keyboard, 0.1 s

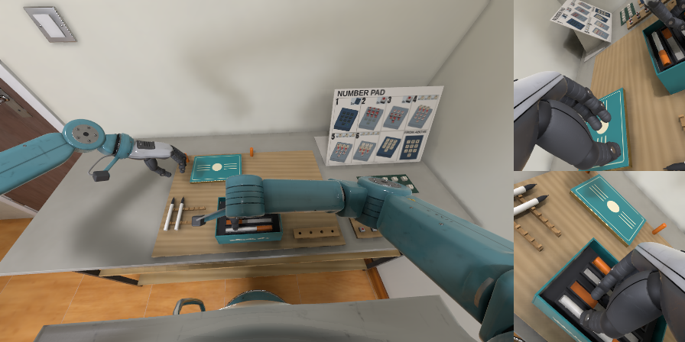R -62 484 205, -5 96 -26, -15 25 96, 9, tips 15 30 124, 15 64 126, 7 44 74. L -260 441 352, 13 99 6, -88 14 -45, 26, tips 15 -26 124, 24 -67 125, 7 -67 125. Base. Camera 1392, 0 78 62, 100 0 0

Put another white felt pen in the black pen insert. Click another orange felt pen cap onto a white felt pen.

R> a9 w2 i1 q4 L> a3 w13 q4 x1
